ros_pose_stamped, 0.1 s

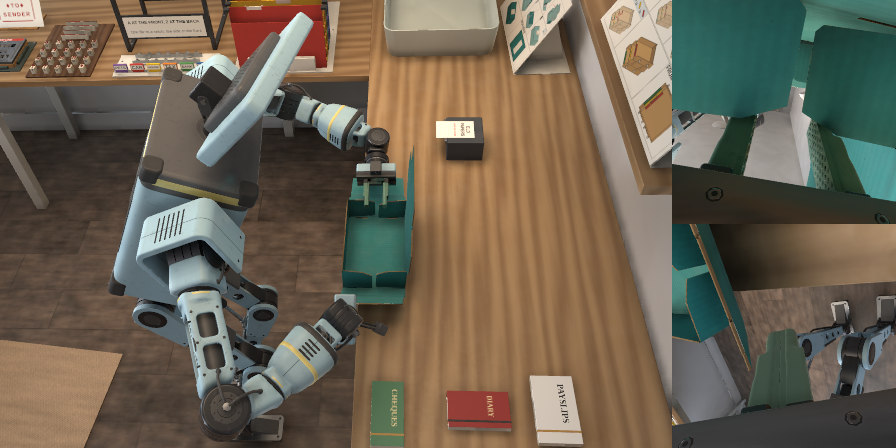R 366 -236 855, 5 57 -82, -8 -82 -57, 0. L 453 152 838, -8 -98 -19, 100 -9 2, 39. Base. Camera 414 -1178 2265, -4 66 -75, 100 -2 -7
right_pose: {position: {x: 0.3663, y: -0.2359, z: 0.8548}, orientation: {x: -0.953, y: 0.044, z: -0.012, w: 0.301}}
right_gripper: {position: 0.0000}
left_pose: {position: {x: 0.4527, y: 0.1516, z: 0.8380}, orientation: {x: 0.572, y: 0.516, z: -0.464, w: 0.437}}
left_gripper: {position: 0.0394}
base: {forward: 0.0000, left: 0.0000, turn_left: 0.000}

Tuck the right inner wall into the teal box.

right_pose: {position: {x: 0.3703, y: -0.2077, z: 0.8311}, orientation: {x: -0.959, y: 0.045, z: -0.009, w: 0.280}}
right_gripper: {position: 0.0400}
left_pose: {position: {x: 0.4539, y: 0.1518, z: 0.8337}, orientation: {x: 0.572, y: 0.519, z: -0.463, w: 0.434}}
left_gripper: {position: 0.0397}
base: {forward: -0.0001, left: 0.0000, turn_left: 0.000}
